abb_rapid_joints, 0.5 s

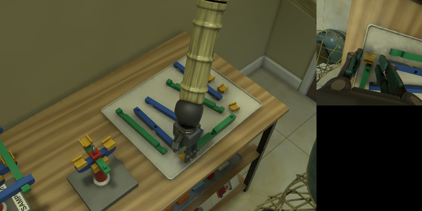R joints 121 6 31 120 -80 -30 31, 563 -10 71, 0 0 -100, 87 -50 0, 46. Torso joints 704. Base. Camera 420 650 1147, 22 -59 -78, -94 -34 0
MoveAbsJ [121.3,5.7,31.4,120.3,-79.5,-29.9,30.8], vmax, fine, tool0;
g_MoveTo 45.5;
Set_torso [704.4];
Set_base [0.0,0.0,0.0];

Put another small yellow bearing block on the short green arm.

MoveAbsJ [120.3,5.5,31.1,119.8,-80.9,-29.7,31.9], vmax, fine, tool0;
Set_base [0.1,0.0,0.0];
